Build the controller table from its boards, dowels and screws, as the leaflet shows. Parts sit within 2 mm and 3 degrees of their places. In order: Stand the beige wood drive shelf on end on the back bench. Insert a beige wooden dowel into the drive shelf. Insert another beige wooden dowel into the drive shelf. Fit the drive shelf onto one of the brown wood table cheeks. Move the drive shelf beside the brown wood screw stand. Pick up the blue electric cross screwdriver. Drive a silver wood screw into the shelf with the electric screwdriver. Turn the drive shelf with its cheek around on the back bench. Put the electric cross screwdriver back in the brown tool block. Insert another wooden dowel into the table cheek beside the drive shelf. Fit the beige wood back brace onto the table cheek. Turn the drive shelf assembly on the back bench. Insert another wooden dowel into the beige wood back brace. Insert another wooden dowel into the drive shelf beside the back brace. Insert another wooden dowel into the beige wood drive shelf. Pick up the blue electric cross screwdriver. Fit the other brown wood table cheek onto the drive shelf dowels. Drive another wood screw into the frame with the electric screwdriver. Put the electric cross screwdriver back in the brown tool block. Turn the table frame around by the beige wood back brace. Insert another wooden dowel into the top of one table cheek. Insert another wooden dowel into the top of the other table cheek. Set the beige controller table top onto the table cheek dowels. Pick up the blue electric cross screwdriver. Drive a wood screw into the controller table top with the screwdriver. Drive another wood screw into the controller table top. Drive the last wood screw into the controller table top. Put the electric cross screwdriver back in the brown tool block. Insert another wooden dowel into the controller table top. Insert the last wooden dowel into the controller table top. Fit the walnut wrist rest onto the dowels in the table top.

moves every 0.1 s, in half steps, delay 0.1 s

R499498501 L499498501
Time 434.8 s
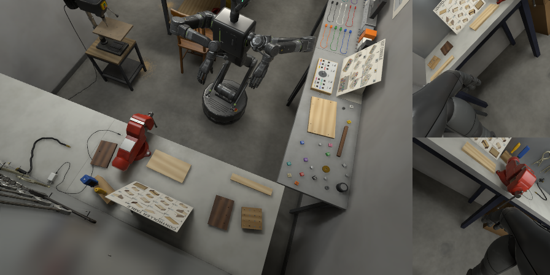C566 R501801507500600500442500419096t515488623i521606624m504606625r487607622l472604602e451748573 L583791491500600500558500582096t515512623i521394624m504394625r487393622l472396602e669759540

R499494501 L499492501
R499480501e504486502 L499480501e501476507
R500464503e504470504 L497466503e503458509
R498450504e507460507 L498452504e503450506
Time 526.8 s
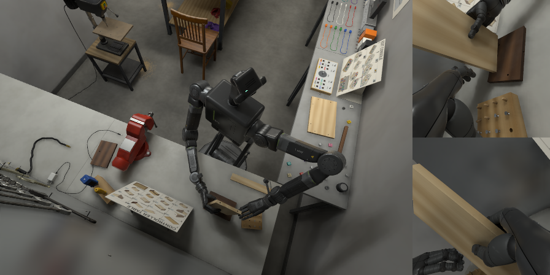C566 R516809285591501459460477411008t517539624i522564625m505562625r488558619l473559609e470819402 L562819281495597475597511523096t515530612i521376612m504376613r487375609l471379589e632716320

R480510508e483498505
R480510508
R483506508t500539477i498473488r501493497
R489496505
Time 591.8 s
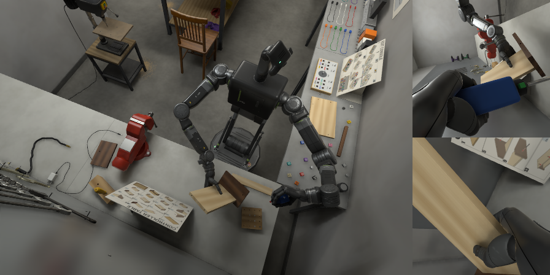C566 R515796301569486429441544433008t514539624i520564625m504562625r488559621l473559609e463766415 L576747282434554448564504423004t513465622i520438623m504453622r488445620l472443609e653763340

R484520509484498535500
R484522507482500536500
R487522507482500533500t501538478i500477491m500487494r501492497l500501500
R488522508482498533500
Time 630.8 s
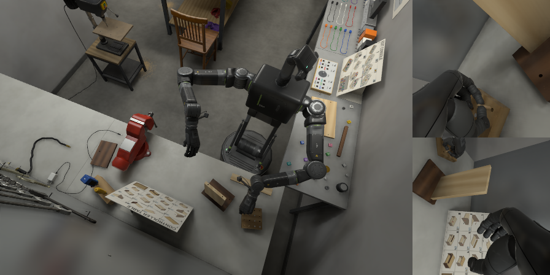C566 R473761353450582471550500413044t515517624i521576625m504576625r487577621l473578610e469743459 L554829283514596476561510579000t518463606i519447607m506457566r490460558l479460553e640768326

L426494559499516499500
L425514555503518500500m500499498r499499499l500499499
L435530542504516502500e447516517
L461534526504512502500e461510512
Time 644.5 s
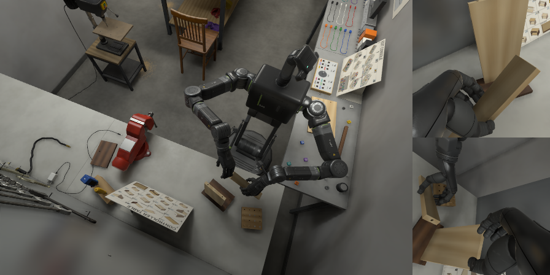C566 R521756323468591473564499423044t515517624i521576625m504576625r487577621l473578610e483735418 L552804314462588530562500578039t515484625i521428626m505430626r487435621l473413610e665766327

R586488451500488494500 L468454467520504533500
R578486457497488494500e548490449 L471458467520504533500
R559488469496490496500 L473464468520504533500
R540490481497492497500 L472468471520504533500
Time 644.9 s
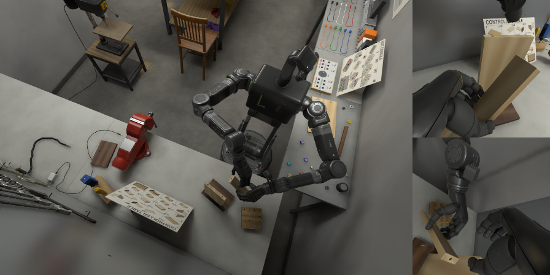C566 R539754312474592471570497429044t515517624i521576625m504576625r487577621l473578610e494733405 L545793306444571543564504577039t515484625i521428626m505430626r487435621l473413610e663768327

R517494492 L477478475520504533500
L478484480519504534500
L481494483519504534500
L483500485519504532500
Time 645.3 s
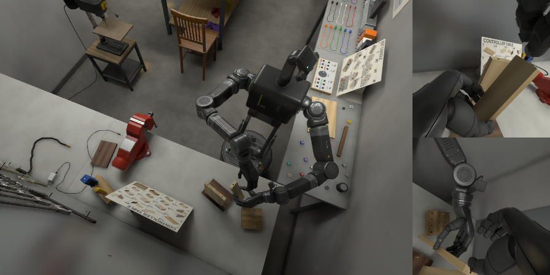C566 R545753309477592469572496431044t515517624i521576625m504576625r487577621l473578610e498732401 L540788300431548554565509575039t515484625i521428626m505430626r487435621l473413610e658777329

L488510487519504532500
L490516493518504533500
L492520497516504529500
L494516500514502523500
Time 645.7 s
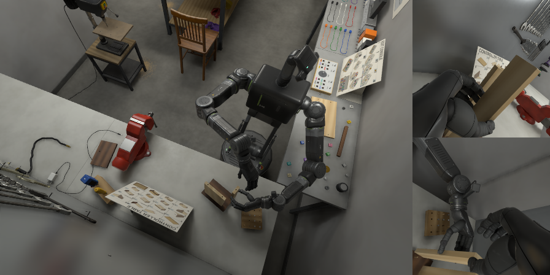C566 R545753309477592469572495431044t515517624i521576625m504576625r487577621l473578610e498732401 L537789297424523561565514575039t515484625i521428626m505430626r487435621l473413610e649791334

L496508501508502514500
L499500501503500506500
L500496503m500509497
hold
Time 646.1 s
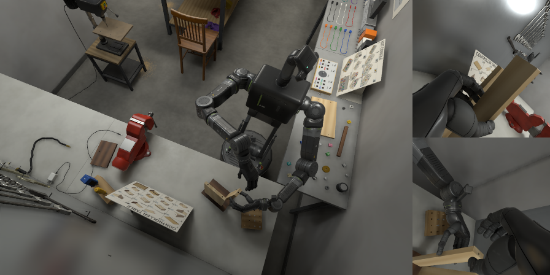C566 R545753309477592469572495431044t515517624i521576625m504576625r487577621l473578610e498732401 L536791297423510563564517575039t515484625i521428626m505430626r487435621l473412610e644796338

hold
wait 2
R497498506 L497496506
hold
hold
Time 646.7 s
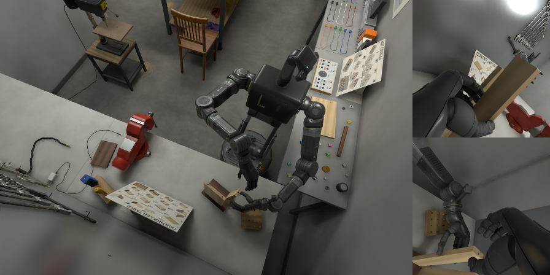C566 R544753309477592469572495431044t515517624i521576625m504576625r487577621l473578610e497732401 L536791297423511563564517575039t515484625i521428626m504430626r487435621l473412610e644796338

hold
L498498504494498494500
L497498503490496490500
L499498501490496487500
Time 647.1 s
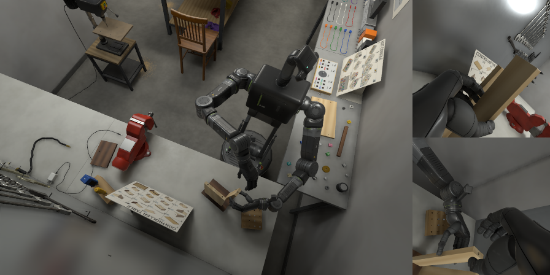C566 R544753309477592469572495431044t515517624i521576625m504576625r487577621l473578610e497732402 L535791297423513562564517575039t515484625i521428626m504430626r487435621l473412610e645796338

L497500503492496488500
hold
L500496503
hold
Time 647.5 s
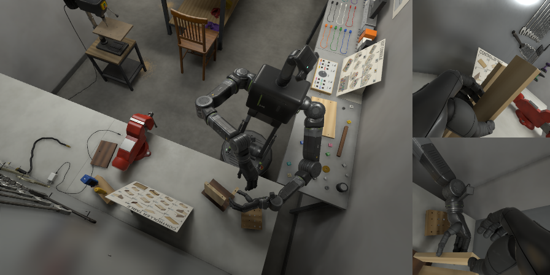C566 R544753309477592469572495431044t515517624i521576625m504576625r487577621l473578610e497732402 L535791297423522559563516576039t515484625i521428626m504430626r487435621l473412610e647793336

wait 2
L498504504499500499500t503473494m500510496r501500500
L498512504
L498514504
L500508503
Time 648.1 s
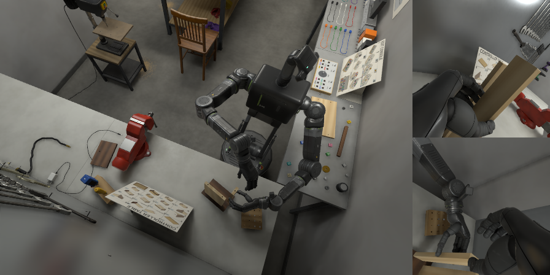C566 R544753309477592469572495431044t515517624i521576625m504576625r487577621l473578610e497732401 L535793297423523559563516576039t516484625i521428626m504430625r488435621l473412610e647794336

L500506503
L500506503
L500506503e500498497
L501504504e503496497
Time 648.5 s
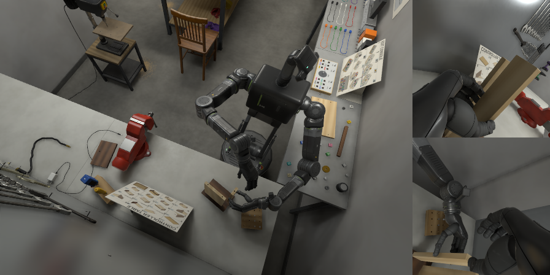C566 R544753309477592469572495431044t515517624i521576625m504576625r487577621l473578610e497732401 L535795297423522559563516576039t516484625i521428626m504430625r488435621l473412610e646795337

Le500498500
hold
hold
hold
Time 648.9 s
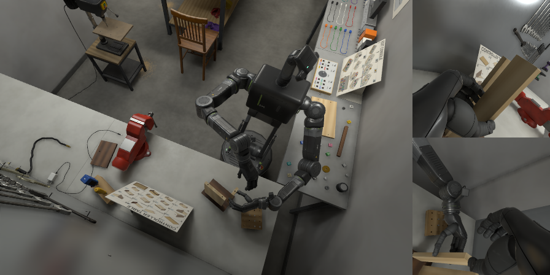C566 R544753309477592469572495431044t515517624i521576625m504576625r487577621l473578610e497732401 L535796297423522559563516576039t516484625i521428626m504430625r488435621l473412610e647794337

hold
L500508503t503461487i499524493m500513495r500501500l500499500
L500516503t504453481i499528490m500515493r500503500
L500522503t504451480i499530490m500517493
L500524506i500531489m501518493l500501500
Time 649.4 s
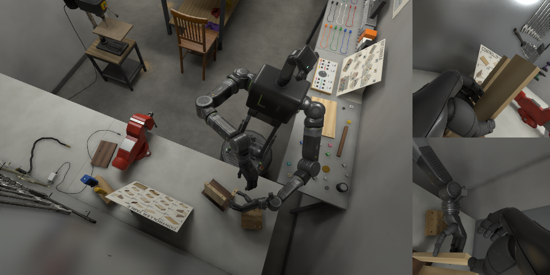C566 R544753309477592469572495431044t515517624i521576625m504576625r487577621l473578610e497732401 L535797297422522559563517576038t517482624i520428626m504430625r488435621l473411609e646795337

L500526506r500504499
L498528504
Lt498452480l500502500
hold
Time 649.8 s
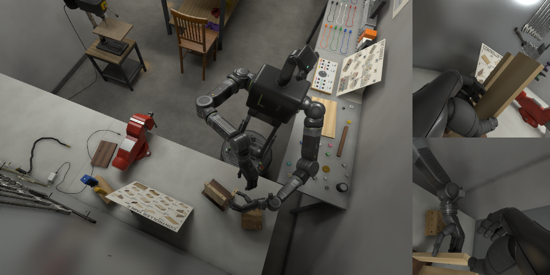C566 R544753309477592469572495431044t515517624i521576625m504576625r487577621l473578610e497732401 L535799296422521559563517576038t522482624i525428626m505430625r488436621l473413609e645796338

hold
L498506507t495452480i495532489l500501500
L498498507
L498496507500500497500
hold
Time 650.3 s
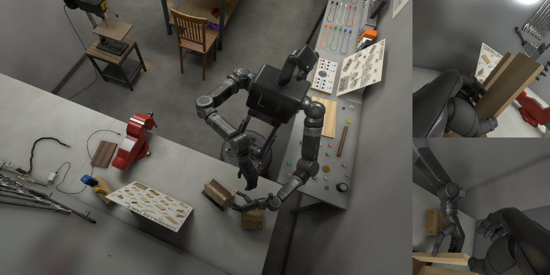C566 R544753309477592469572495431044t515517624i521576625m504576625r487577621l473578610e497732401 L535799297422522559563516576038t521482625i525428626m505430625r488436621l473415610e646796338

hold
Lt496452479l500501500
hold
Rt504502500i500504501m500501501
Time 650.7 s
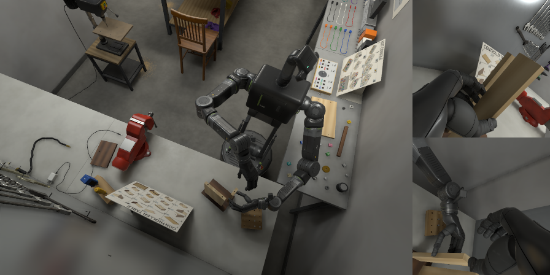C566 R544753309477592469572495431044t515517624i521576625m504576625r487577621l473578610e497732401 L535799297423522559563515576038t520482625i525428626m505430625r488435621l473416610e646796338

Rt529517498i501519499m500511502r500505501l499501500
Rt549539486i503542491m500540500r499520501l497510498 Lt495452480i495532488r501504499l500501500
Rt547557468i505556475m500560488r497540495l492523493
Rt518564456i504544474m500558476r496554481l490533484
